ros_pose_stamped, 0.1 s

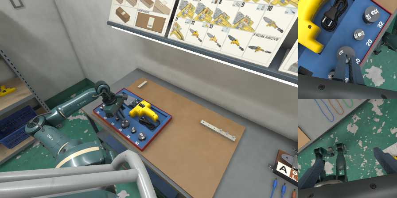R 382 -292 1159, 0 0 -100, 0 -100 0, 110. L 239 492 906, 23 -25 -94, -74 -67 0, 8. Base. Camera 152 -43 1561, 30 64 -71, 89 -46 -4
right_pose: {position: {x: 0.3815, y: -0.2920, z: 1.1586}, orientation: {x: -1.000, y: 0.000, z: 0.000, w: 0.000}}
right_gripper: {position: 0.1100}
left_pose: {position: {x: 0.2393, y: 0.4918, z: 0.9062}, orientation: {x: 0.900, y: -0.400, z: 0.160, w: 0.069}}
left_gripper: {position: 0.0084}
base: {forward: 0.0000, left: 0.0000, turn_left: 0.000}

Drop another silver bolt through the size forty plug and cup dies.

left_pose: {position: {x: 0.2424, y: 0.4901, z: 0.9062}, orientation: {x: 0.900, y: -0.400, z: 0.160, w: 0.069}}
left_gripper: {position: 0.0000}
